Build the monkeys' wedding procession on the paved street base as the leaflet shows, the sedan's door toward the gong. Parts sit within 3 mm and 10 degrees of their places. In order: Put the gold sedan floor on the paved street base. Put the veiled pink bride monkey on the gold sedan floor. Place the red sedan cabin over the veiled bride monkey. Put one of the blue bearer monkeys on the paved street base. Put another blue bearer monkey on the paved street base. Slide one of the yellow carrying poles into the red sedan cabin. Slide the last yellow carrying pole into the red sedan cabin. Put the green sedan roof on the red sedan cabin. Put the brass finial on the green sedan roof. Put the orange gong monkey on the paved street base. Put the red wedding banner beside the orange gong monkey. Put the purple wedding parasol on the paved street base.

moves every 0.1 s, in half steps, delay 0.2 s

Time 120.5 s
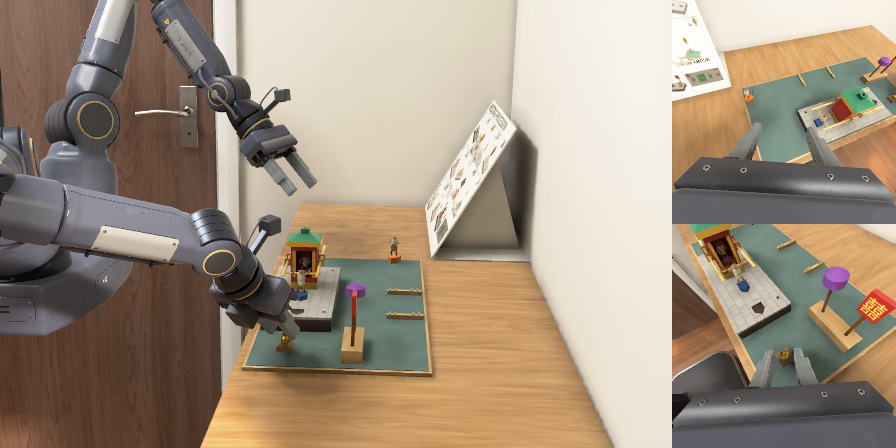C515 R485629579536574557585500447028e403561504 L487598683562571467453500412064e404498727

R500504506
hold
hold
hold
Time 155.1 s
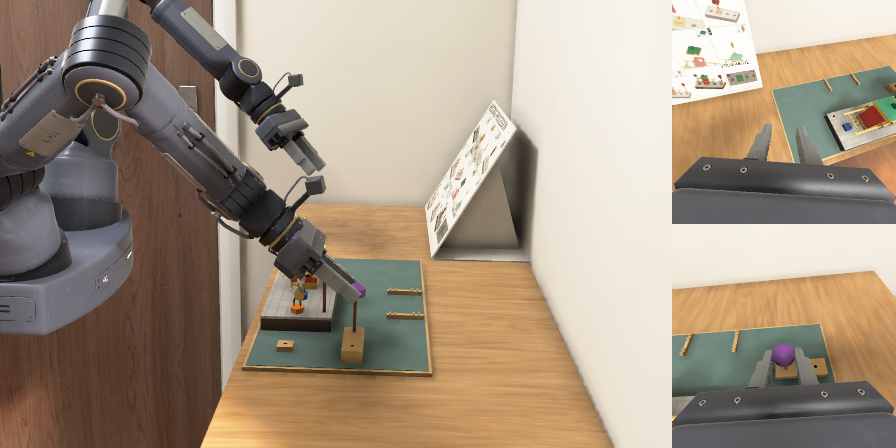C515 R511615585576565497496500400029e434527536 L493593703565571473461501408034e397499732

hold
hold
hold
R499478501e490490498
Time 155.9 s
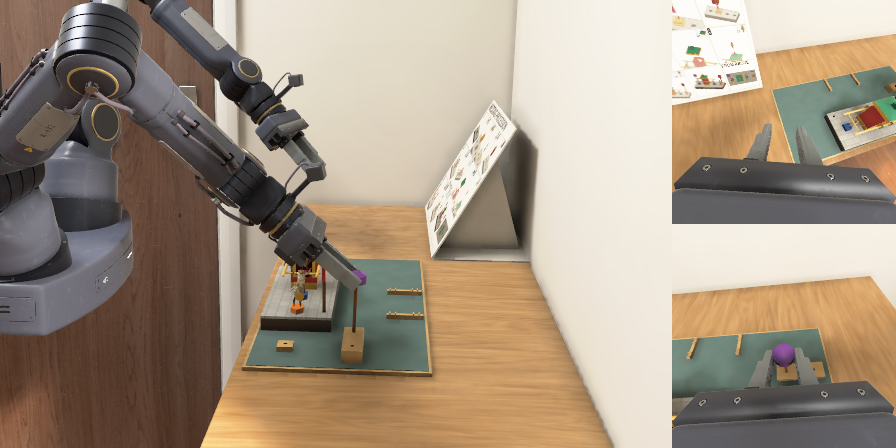C515 R511606585576565497496500400029e429520537 L493593702565571473461501408034e397499731

R498404513
R495436547
R490464582499500499500
R486484599
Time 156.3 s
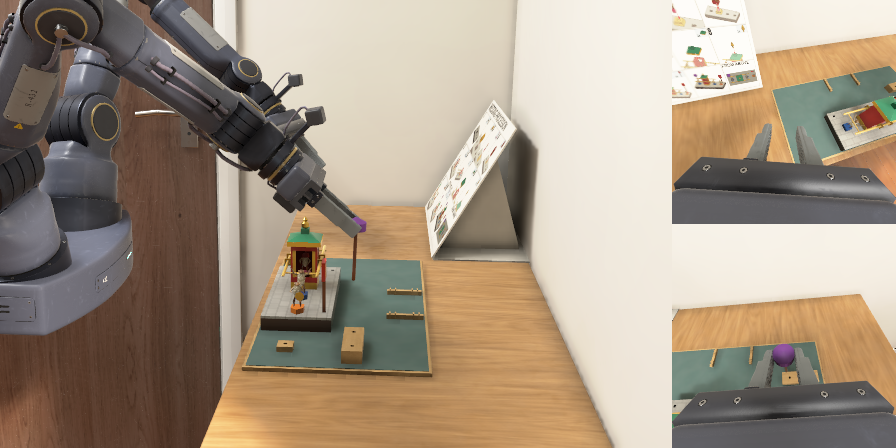C515 R511588589576565497496500400029e420507543 L493593703565571473461501408034e397499732

R485492603
R486496602e557518551
R486496602499500499500e557520556
R486498599
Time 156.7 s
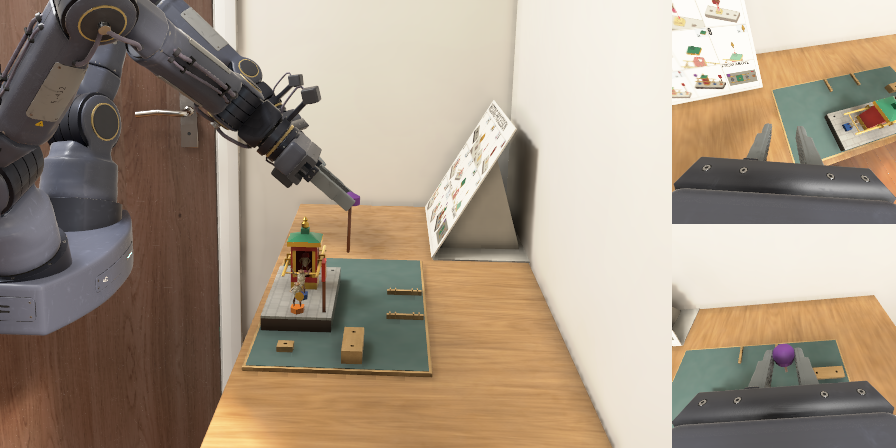C515 R508586612576565496496499400029e431509554 L493593703565571473461501408034e397499732

R488498600500500497500
R487502599
R485504600
R485508600
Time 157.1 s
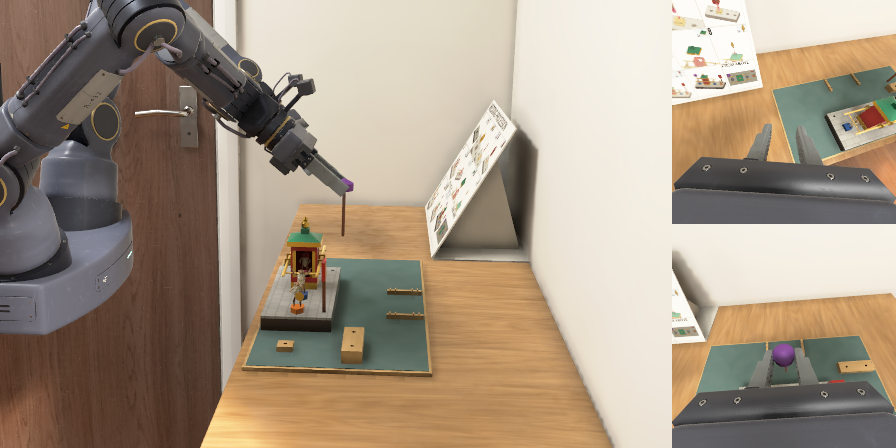C515 R506586634577564496495499400029e441513569 L493593703565571473461501408034e397499732

R488516595499500499500
R488540575
R490560551e531546556
R497568523
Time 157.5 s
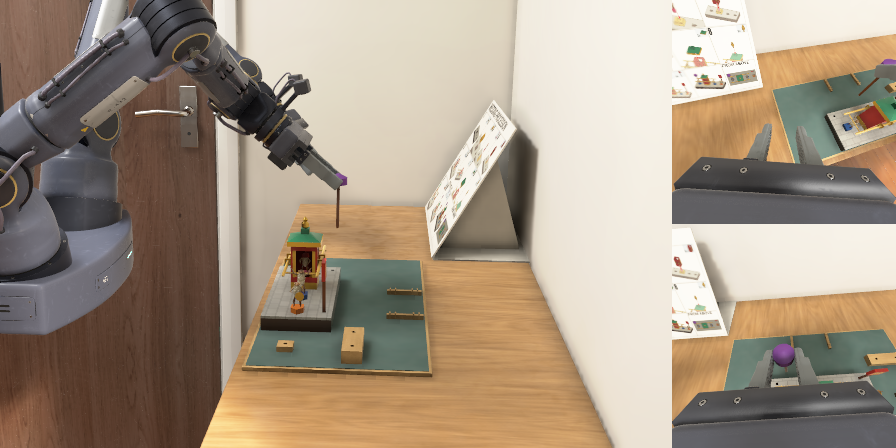C515 R503591654577564495495498400029e448519587 L493593703565571473461501408034e397499732

R498566504
R497554497
R497540497
R499522499
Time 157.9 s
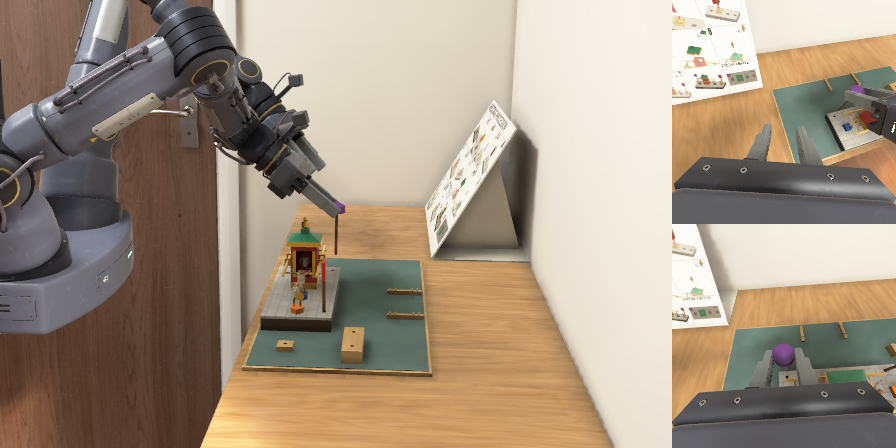C515 R503605657577564495495498400029e453527593 L493593703565571473461501408034e397499732

R499506499
hold
hold
hold
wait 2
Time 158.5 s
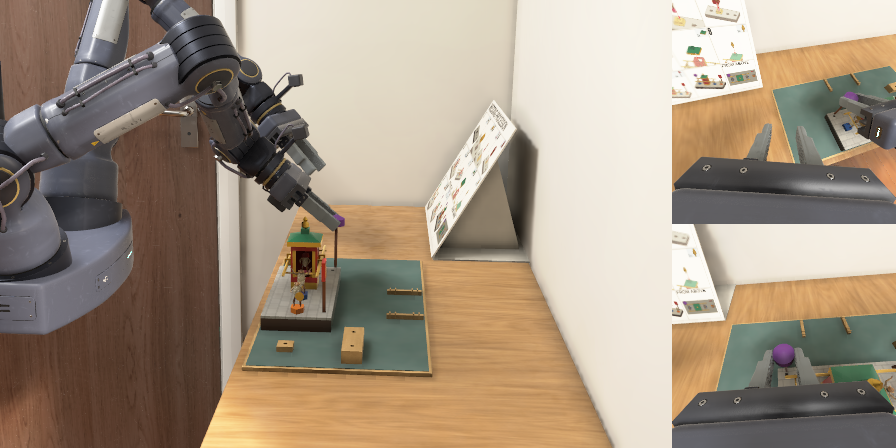C515 R503608657577564495495498400029e454529594 L493593703565571473461501408034e397499732

hold
hold
R497498497
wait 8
R497498497
R492500497500500497500
R490500498
R493502498
R496502498
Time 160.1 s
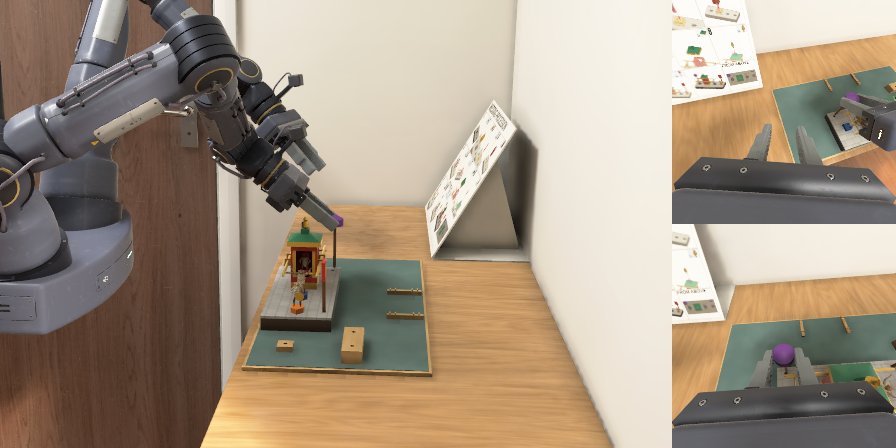C515 R502608657578563495495498400029e454529594 L493593703565571473461501408034e397499732

R497502497
R499502499
R499504499
R499504499
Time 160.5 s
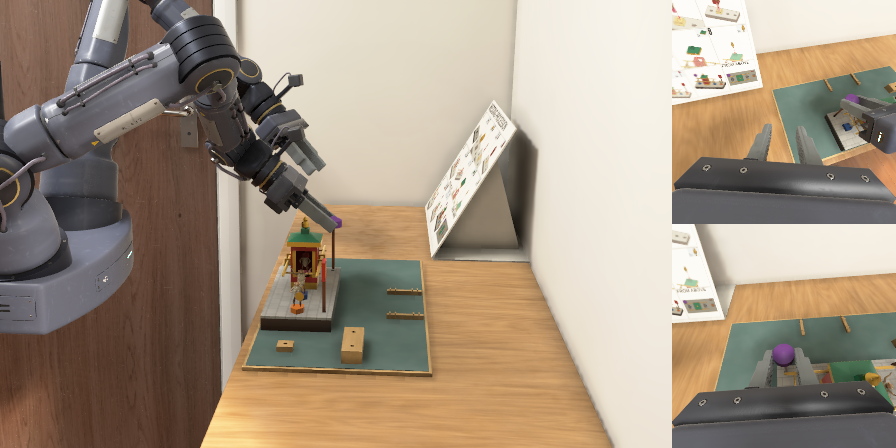C515 R502609657578563495495498400029e454529594 L493593703565571473461501408034e397499732

R497504497
R499506499501498499500
R499510499503498497500
R500508500504500496500
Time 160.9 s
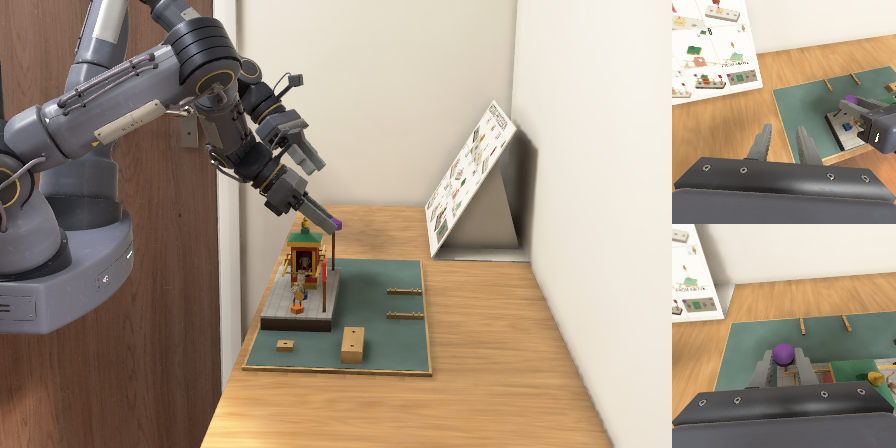C515 R502610657578562496496498400029e454530594 L493593703565571473461501408034e397499732

R499506501506500494500
R499506501504500496500
R500508500504500499500
R500506500
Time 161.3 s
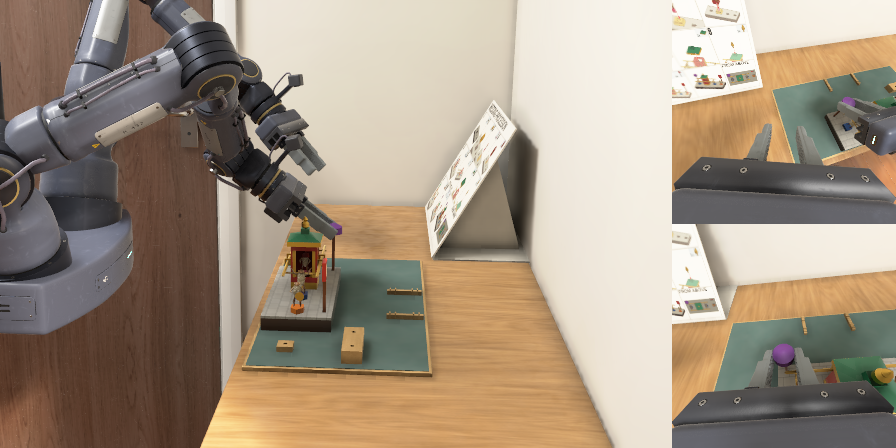C515 R502612657580560498496501400029e455532595 L493593703565571473461501408034e398499732

R499504499
hold
hold
R497498500500500500510
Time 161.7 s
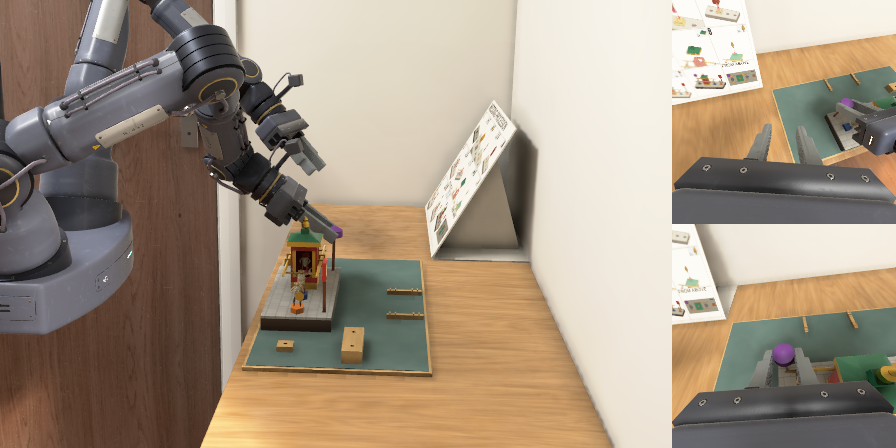C515 R502613657580560498496502400029e455532595 L493593703565571473461501408034e398499732

R497498500500500500509
hold
R499498499
hold
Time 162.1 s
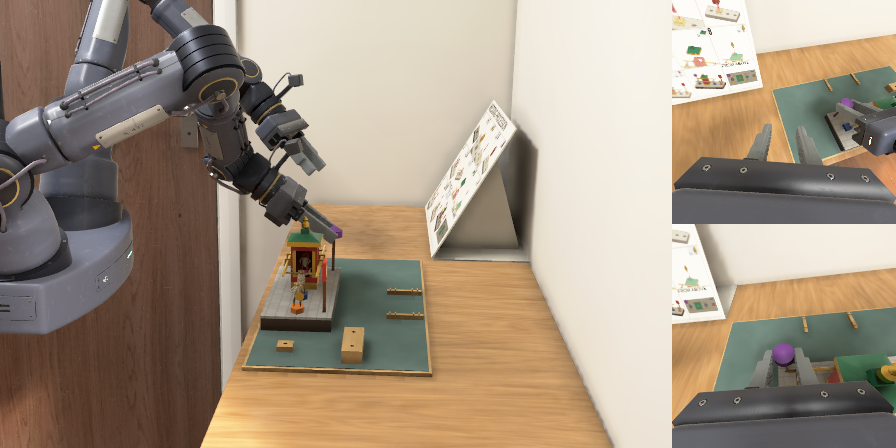C515 R502613658580560498496502400033e455532595 L493593703565571473461501408034e397499732

hold
hold
hold
R480484500
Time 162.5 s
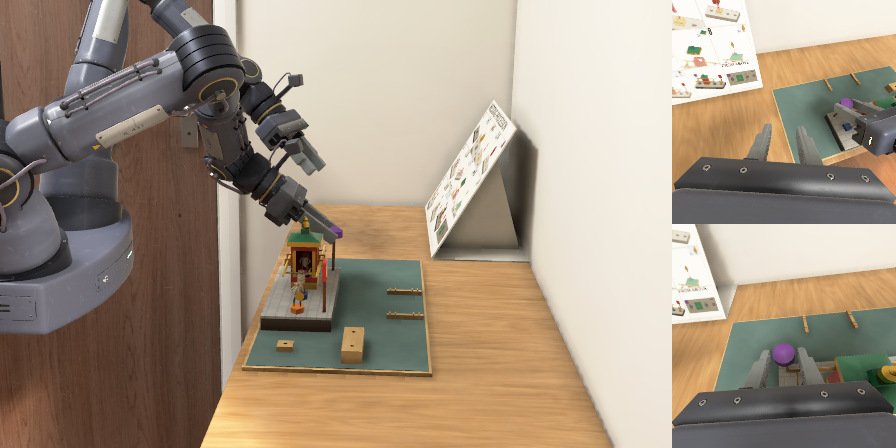C515 R502613658580560498496502400038e455532595 L493593703565571473461501408034e397499732

R460468499
R445450500
R441436499500498500500
R452428490500496503500
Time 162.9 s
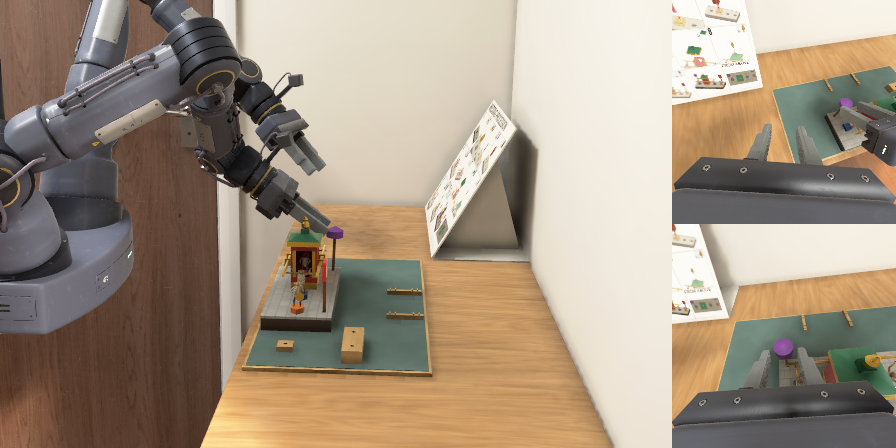C515 R495607658580560498496502400038e453527595 L493593703565571473461501408034e397499732

R467426477498494504500
R476444449500494506500
R479464420500492506500e467462407
R481484408500492506500
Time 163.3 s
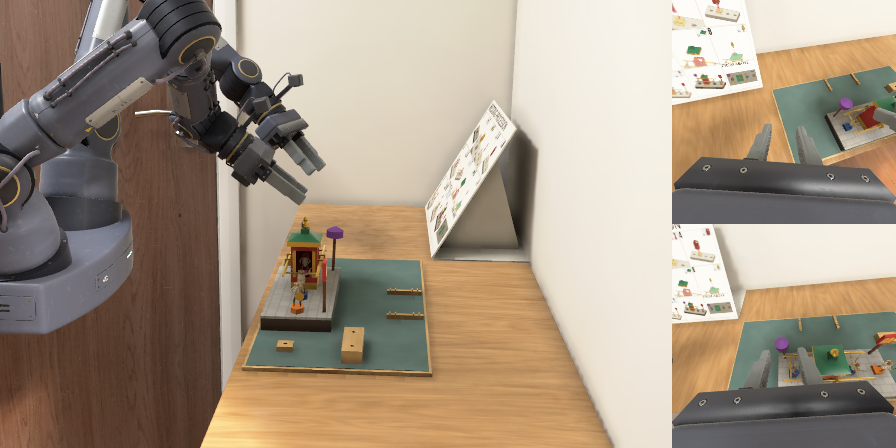C515 R487593652578562501500502400038e445515585 L493593703565571473461501408034e398499732

R478494405498492507500
R478498408497492506500
R478500405498490504500
R480502403500490506500
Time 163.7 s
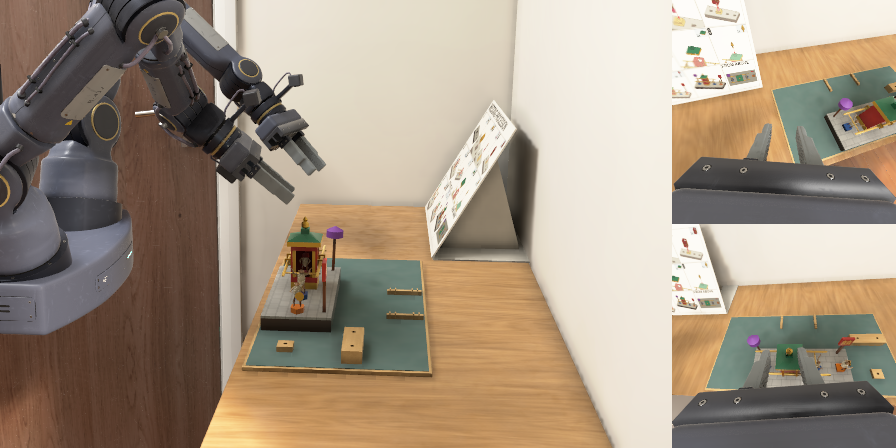C515 R483591632575566506507501400038e435508564 L493593703565571473461501408034e397499732

R478504405498492507500
R479504409497494506500
R481504416498494504500e413478456
R483506425498494504500
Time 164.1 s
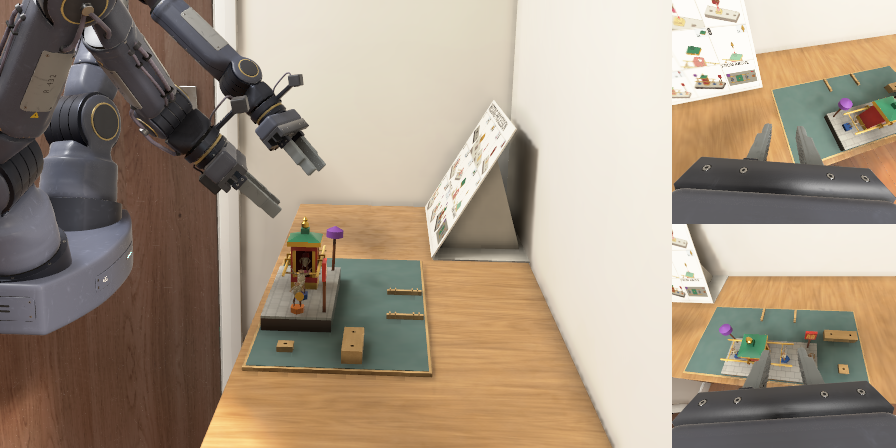C515 R478592612572569510513501401038e416501549 L493593703565571473461501408034e397499732

R487506440
R492504466
R496500487500500500500
hold
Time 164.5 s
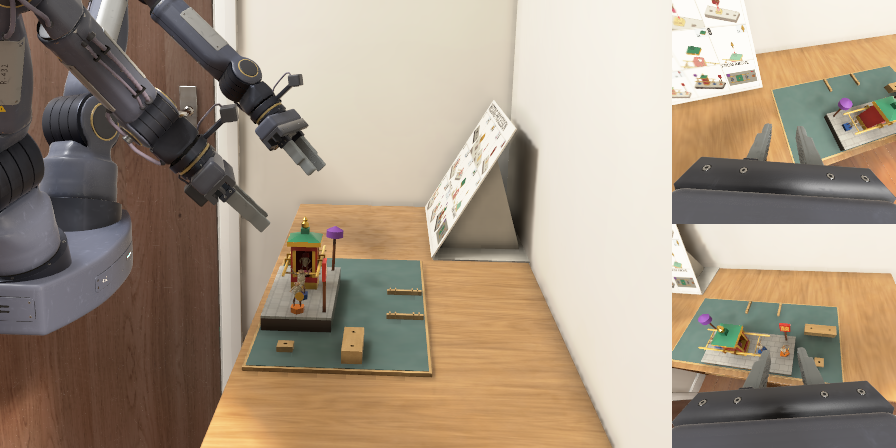C515 R475593599570570512516500401038e403498544 L493593703565571473461501408034e398499732

hold
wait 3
R499500501
hold
hold
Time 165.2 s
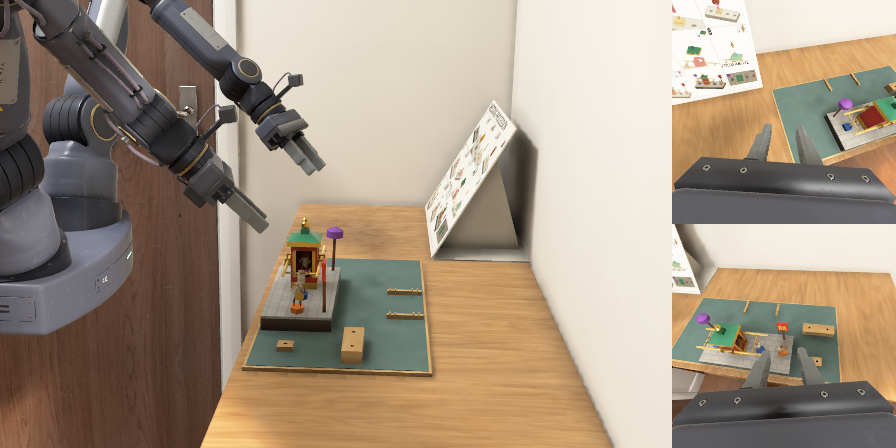C515 R475593599570570512516500401038e403498544 L493593703565571473461501408034e398499732

hold
hold
hold
hold
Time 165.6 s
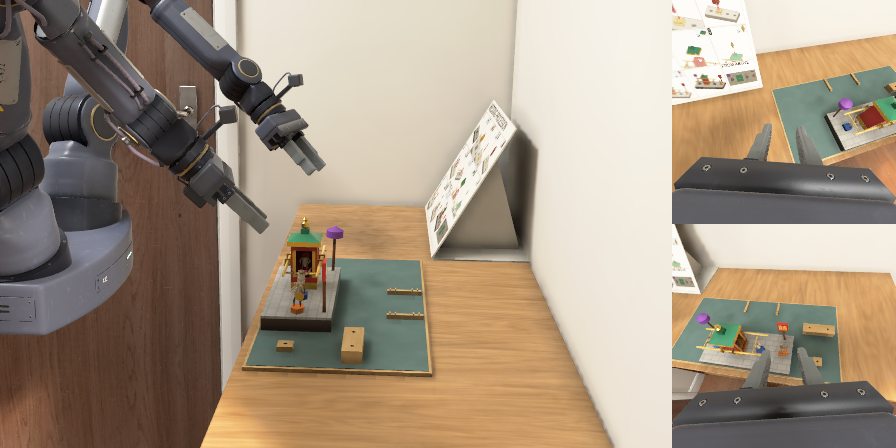C515 R476593599570570512516500401038e403498544 L493593703565571473461501408034e398499732

hold
hold
hold
hold
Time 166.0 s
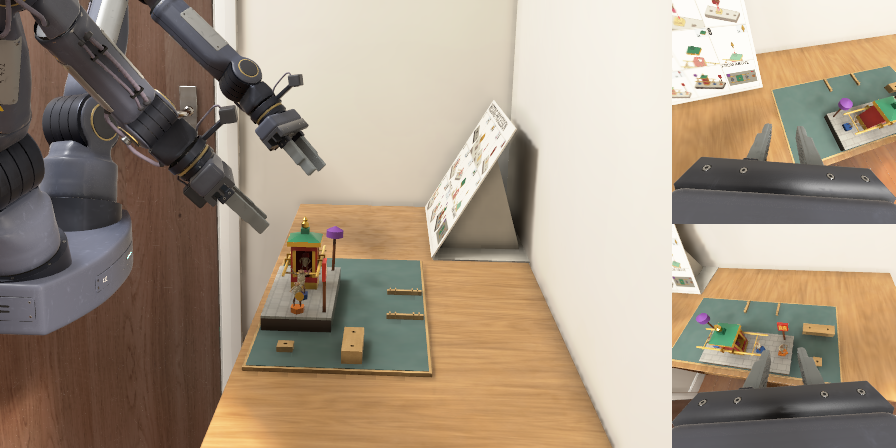C515 R476593599570570512516500401038e403498544 L493593703565571473461501408034e398499732

hold
hold
hold
hold
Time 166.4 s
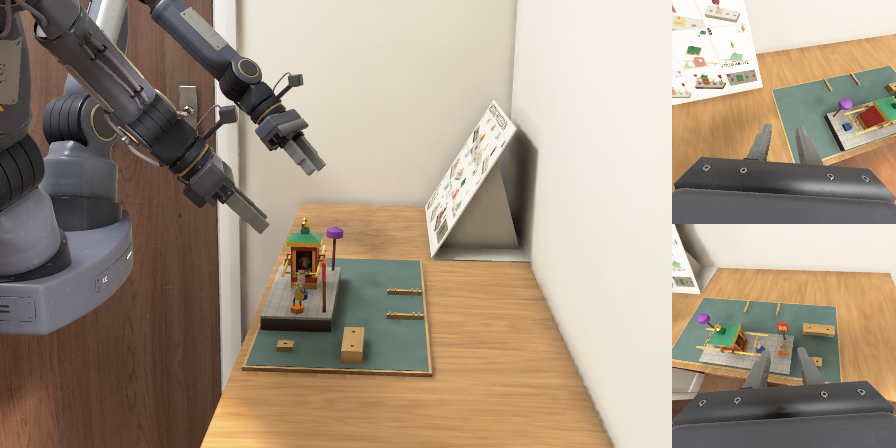C515 R476593599570570512516500401038e403498544 L493593703565571473461501408034e398499732

done
